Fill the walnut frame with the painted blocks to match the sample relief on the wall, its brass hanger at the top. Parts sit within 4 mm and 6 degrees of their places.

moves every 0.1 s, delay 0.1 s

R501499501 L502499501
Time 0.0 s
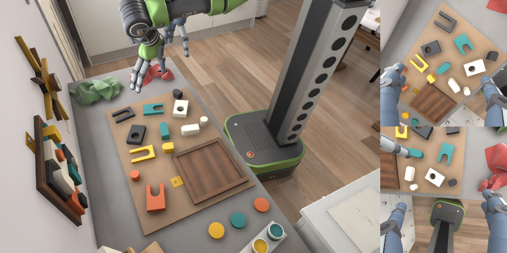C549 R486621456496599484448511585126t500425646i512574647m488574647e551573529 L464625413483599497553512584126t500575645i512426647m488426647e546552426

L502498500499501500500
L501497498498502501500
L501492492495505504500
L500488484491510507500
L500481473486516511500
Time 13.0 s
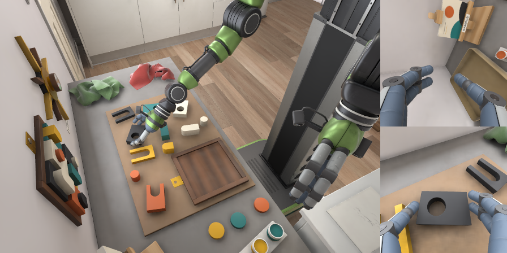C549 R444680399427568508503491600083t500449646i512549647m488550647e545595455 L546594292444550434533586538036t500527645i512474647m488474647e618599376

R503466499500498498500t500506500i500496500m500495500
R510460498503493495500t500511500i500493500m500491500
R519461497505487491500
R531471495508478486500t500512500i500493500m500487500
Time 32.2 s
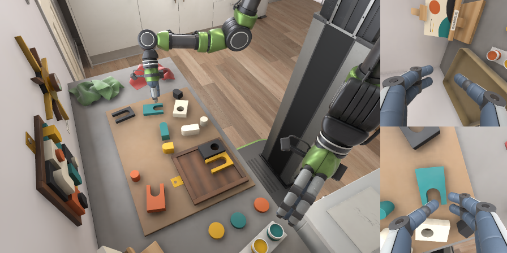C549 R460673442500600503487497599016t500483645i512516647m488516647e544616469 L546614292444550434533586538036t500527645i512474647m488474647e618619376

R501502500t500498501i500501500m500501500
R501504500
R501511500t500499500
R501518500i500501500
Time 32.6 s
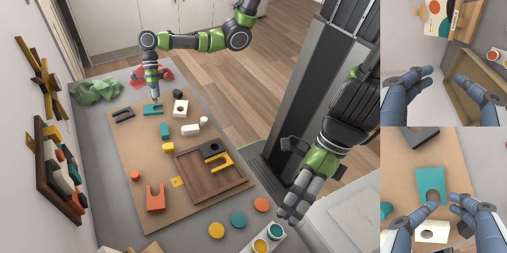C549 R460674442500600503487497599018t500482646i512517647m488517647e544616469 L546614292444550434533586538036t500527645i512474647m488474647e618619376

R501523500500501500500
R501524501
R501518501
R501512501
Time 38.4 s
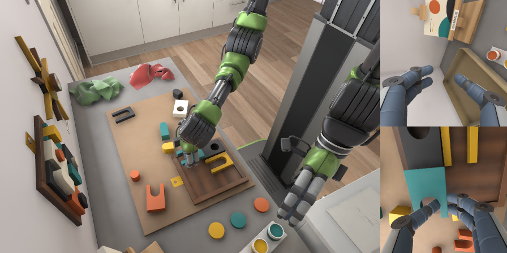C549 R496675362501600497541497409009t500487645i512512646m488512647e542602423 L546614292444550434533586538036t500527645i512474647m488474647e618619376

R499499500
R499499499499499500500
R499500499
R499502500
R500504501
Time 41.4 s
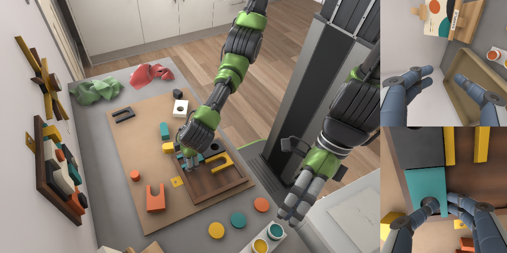C549 R496681363501600496542496409013t500485645i512514646m488514647e542601423 L546614292444550434533586538036t500527645i512474647m488474647e618619376

R501472502500499500500m500502500
R501466506497497502500m500503500
R501468514494495505500t500499500i500501500
R501478529488490511500i500501500
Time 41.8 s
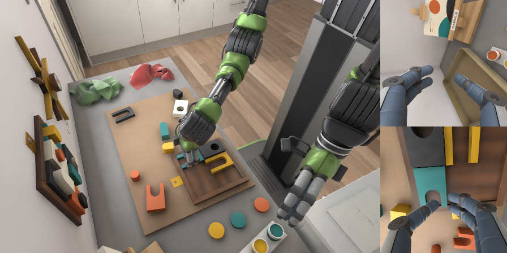C549 R496672364500600493545494411016t500483645i512516646m488517647e545605428 L546614292444550435533586538036t500527645i512474647m488474647e618619376

R500488543482485517500t500499501
R500496558480479523500
R500498569482475528500
R500498575489472529500i500501500
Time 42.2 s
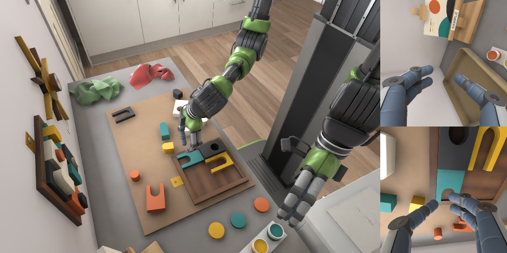C549 R495669379481594472564490424018t500482646i512517646m488518647e559618457 L546614292444550435533586538036t500527645i512474647m488474647e618619376

R499497576498472527500
R498497575509471519500
R497498574518472510500
R496500573525471499500
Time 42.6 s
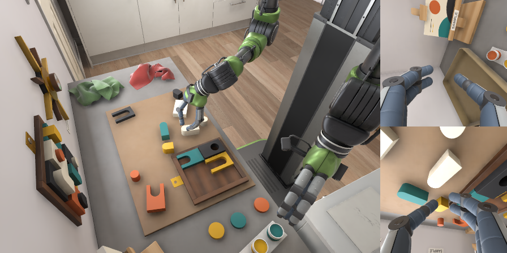C549 R494668401470589466583507445019t500482646i512517646m488518647e573619479 L546614292444550434533586538036t500527645i512474647m488474647e618619376

R495502571530471489500
R495505563528473483500
R495509553524476480500
R497510537516483483500
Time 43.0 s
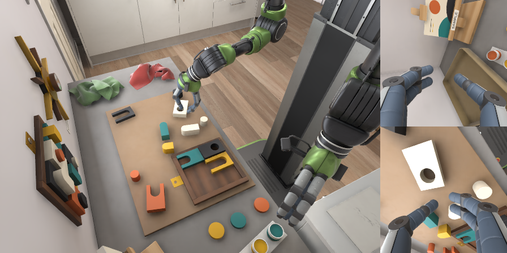C549 R493670426492599491598506480019t500482646i512517646m488518647e581618483 L546614292444550434533586538036t500527645i512474647m488474647e618619376

R498509523510489488500
R500505512
L501499501
hold
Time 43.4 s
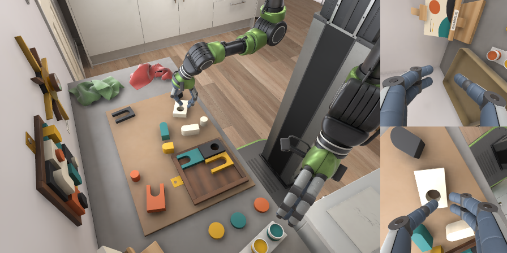C549 R492673432503600499599497490019t500482646i512517646m488518647e579618480 L546614292444550434533586538036t500527645i512474647m488474647e618619376

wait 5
R501500500
hold
hold
hold
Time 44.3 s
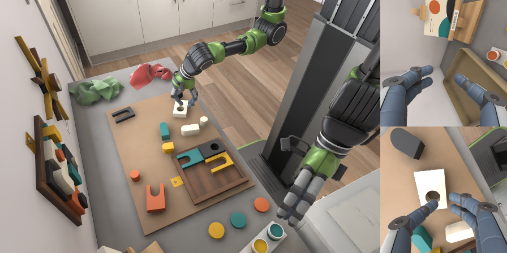C549 R493673432503600499599497490019t500482646i512517646m488518647e579618480 L546614292444550434533586538036t500527645i512474647m488474647e618619376

R500501500
R501503500
R501509500
R501514500
R501518500
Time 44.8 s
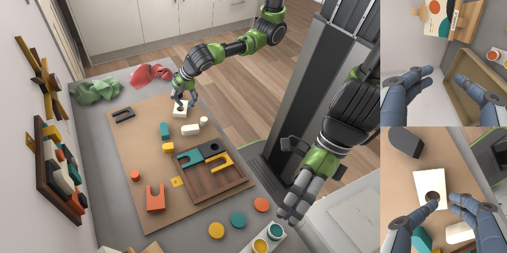C549 R493675432503600499599497490019t500482646i512517646m488518647e579618480 L546614292444550434533586538036t500527645i512474647m488474647e618619376

R501519500
R501515500501500500500
R501510501
hold
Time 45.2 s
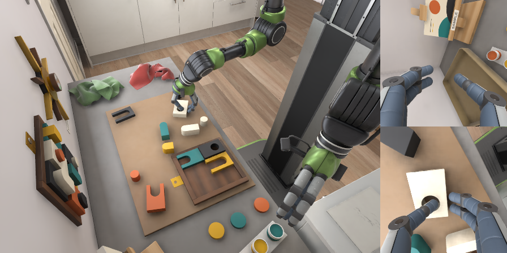C549 R493681432503600500599497490019t500482646i512517646m488518647e579618480 L546614292444550434533586538036t500527645i512474647m488474647e618619376

hold
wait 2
Rt500505500i500496500m500494500
hold
R500500500t500506500i500496500m500494500
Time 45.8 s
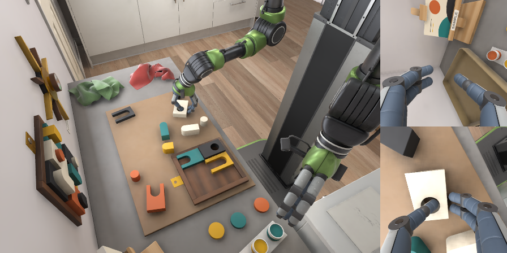C549 R493681432503600500599497490015t500484646i512516646m488516647e579618480 L546614292444550434533586538036t500527645i512474647m488474647e618619376

Rt500501499i500495500
Rt500503498i500499499m500496498
Rt500507497i500496498m500493497
Rt500512495i500494497m500491496
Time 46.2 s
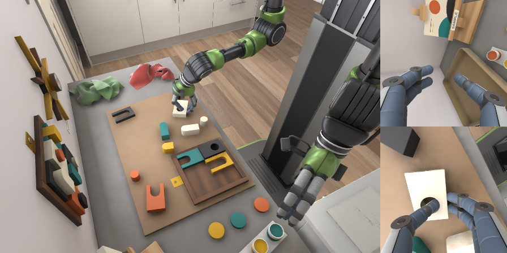C549 R493681432503600500599497490010t500486645i512513646m488512647e578618479 L546614292444550434533586538036t500527645i512474647m488474647e618619376

hold
R501497501i500493498
R501494501t500510496
R501485501
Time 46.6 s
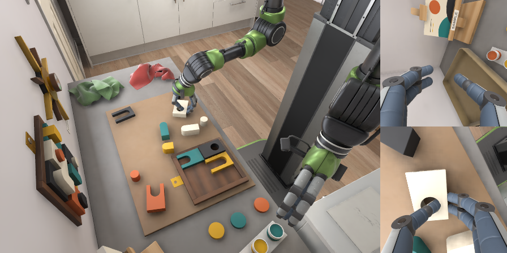C549 R492681432503600500599497490009t500487645i512513646m488512647e578618479 L546614292444550434533586538036t500527645i512474647m488474647e618619376

R501473500
R501464498499501500500
R502461494500503500500
R503467484500506500500
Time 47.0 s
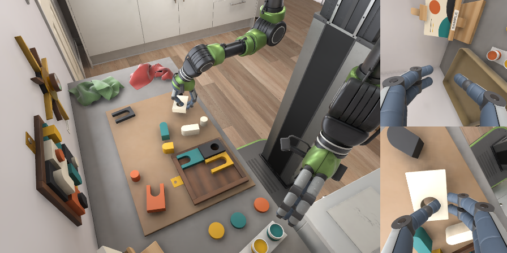C549 R493671431503600500599497489009t500487645i512513646m488512647e578618479 L546614292444550434533586538036t500527645i512474647m488474647e618619376

R505478469500511500500
R507489453500517500500
R508496439500522500500
R509498430500526500500
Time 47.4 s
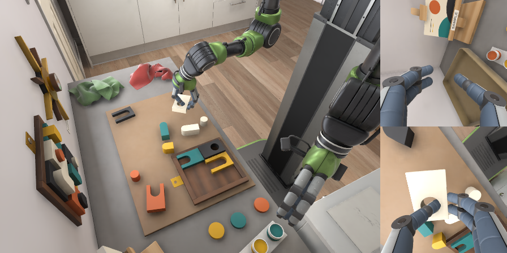C549 R494666418503600499596497473009t500487645i512513646m488512647e570619474 L546614292444550434533586538036t500527645i512474647m488474647e618619376

R510498426500527500500
R511498425500528500500
R511498425500528500500
R511499425500528500500
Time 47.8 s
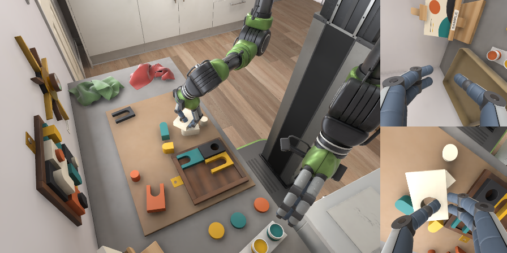C549 R497666393503600499583497444009t500487645i512513646m488512647e557617456 L546614292444550434533586538036t500527645i512474647m488474647e618619376

R511499425500527500500
R511501425500527500500
R510504426499527500500
R510510432499525500500
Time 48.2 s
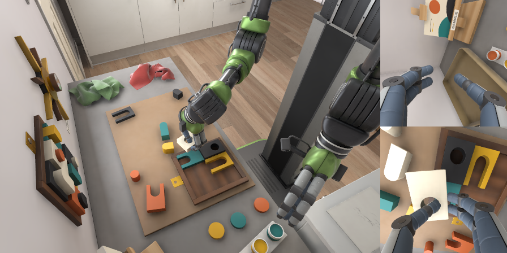C549 R501667367502600498562497421009t500487645i512513646m488512647e548608432 L546614292444550434533586538036t500527645i512474647m488474647e618619376

R508516442499522500500
R507517458500516500500
R505513475499511500500
R503508489
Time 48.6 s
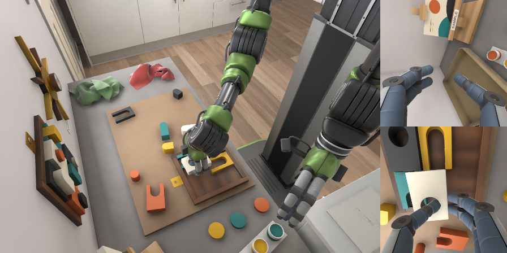C549 R503672351502600498544497410009t500487645i512513646m488512647e543595414 L546614292444551434533586538036t500527645i512474647m488474647e618619376

hold
R501501500
hold
Rt500509497i500493497
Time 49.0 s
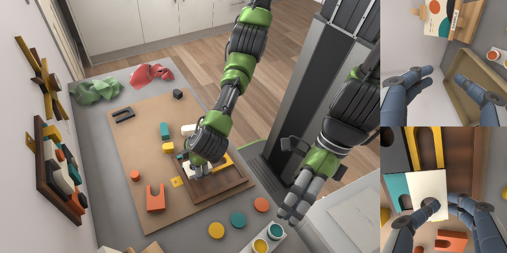C549 R503673350502600497542496409009t500487645i512513646m488512647e542593412 L546614292444550434533586538036t500527645i512474647m488474647e618619376

hold
R500499501500500499500
R499499500500499498500
R498499500500498497500
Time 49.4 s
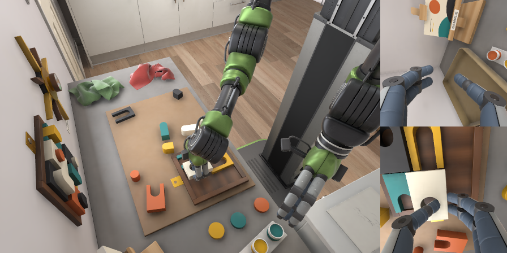C549 R503673349502600497542496409009t500487645i512513646m488512647e542593412 L546614292444550434533586538036t500527645i512474647m488474647e618619376

R499500500500498497500
R499501500
R500504501
R501505501
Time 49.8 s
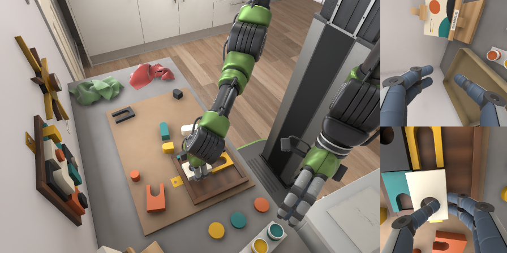C549 R503674349505600497543495410009t500487645i512513646m488512647e541591410 L546614292444550434533586538036t500527645i512474647m488474647e618619376

R502507502
R502507502
R502507502
R502506502
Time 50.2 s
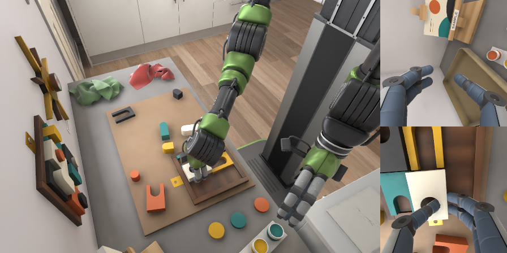C549 R503677349505600497543495410009t500487645i512513646m488512647e541590409 L546614292444550434533586538036t500527645i512474647m488474647e618619376

R502505502
R502504502
R501505501
R500505502
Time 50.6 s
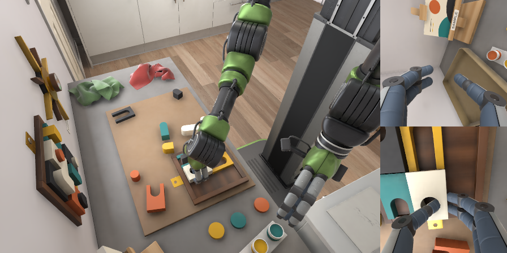C549 R503679349505600497543495410009t500487645i512513646m488512647e540589409 L546614292444550434533586538036t500527645i512474647m488474647e618619376

R500505503
R499503503
R499501503
hold
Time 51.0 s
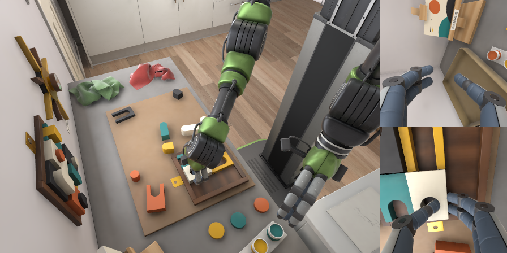C549 R503680349505600497543495410009t500487645i512513646m488512647e540588408 L546614292444550434533586538036t500527645i512474647m488474647e618619376

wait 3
Rt500505498i500496498m500496498
R501498501t500501500i500499500m500499500
R501495501t500498500i500501500m500501500
R500489502499500500500t500497500i500503500m500503500
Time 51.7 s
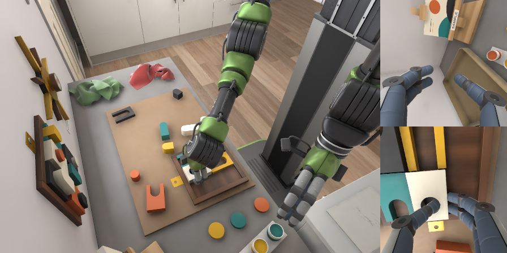C549 R503680350505600497543495410011t500486646i512514646m488513647e540589408 L546614292444550435533586538036t500527645i512474647m488474647e618619376

R499478503t500497500i500503500m500503500
R496468507497500501500
R487467516493500504500t500498500i500501500m500502500
R477473528488500508500
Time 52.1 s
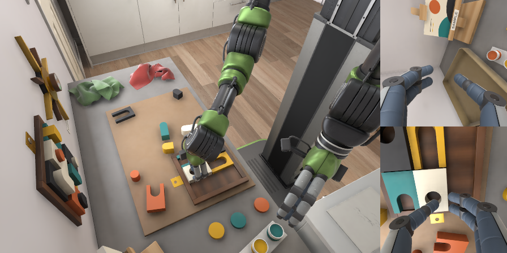C549 R501671351504600494544493410017t500483645i512517646m488516647e542596416 L546614292444550435533586538036t500527645i512474647m488474647e618619376

R465484542484499513500
R455492553481499517500t500499500i500501500
R449497560482499520500
R446498562484500521500
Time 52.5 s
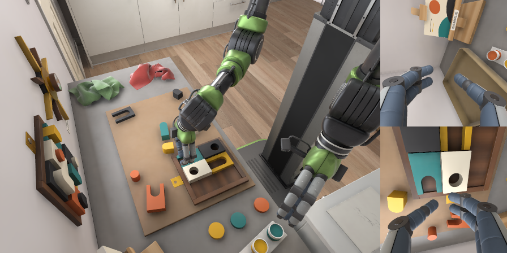C549 R487668365488596475547483413018t500482645i512517646m488517647e547611438 L546614292444550435533586538036t500527645i512474647m488474647e618619376

R445499562489500521500
R444499561494501519500
R444500561499501515500
R443500560504501511500
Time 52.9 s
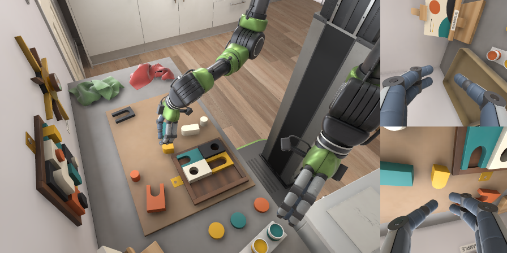C549 R468667385468588466550485415019t500482645i512517646m488517647e552616454 L546614292444550434533586538036t500527645i512474647m488474647e618619376

R443500560508500506500
R442499559512500501500
R441498559514500494500
R441499559516499489500
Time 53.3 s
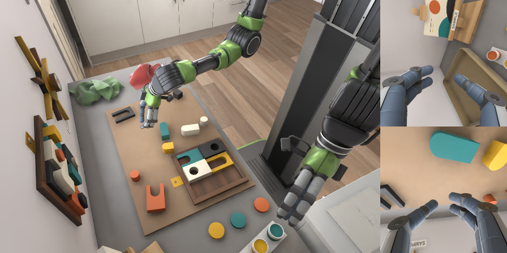C549 R452667402465590474550494414019t500482645i512517646m488517647e549616456 L546614292444550434533586538036t500527645i512474647m488474647e618619376

R440500559516499483500
R442502557515498479500
R447507552512498478500
R456512544510499479500
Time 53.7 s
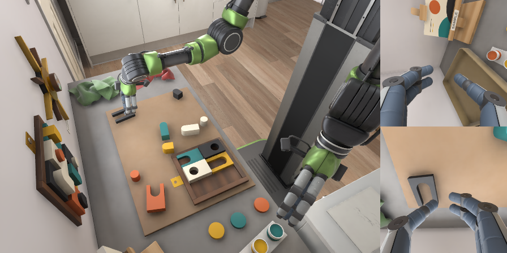C549 R430669424487599491552499414019t500482645i512517646m488517647e524606451 L546614292444550435533586538036t500527645i512474647m488474647e618619376

R470512532507499485500
R483508520504499491500
R493505510
hold
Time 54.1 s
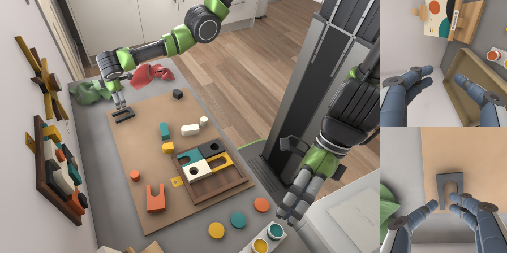C549 R422673432502600497552496415019t500482645i512517646m488517647e509595449 L546614292444550434533586538036t500527645i512474647m488474647e618619376

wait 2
R501499500
hold
R501500500
R501501500500501500500
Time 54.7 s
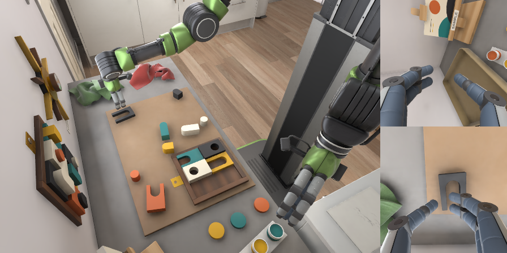C549 R422673433502600497552497415019t500482645i512517646m488517647e508595449 L546614292444550434533586538036t500527645i512474647m488474647e618619376

R501506501
R501513501
R501519501
R501522500
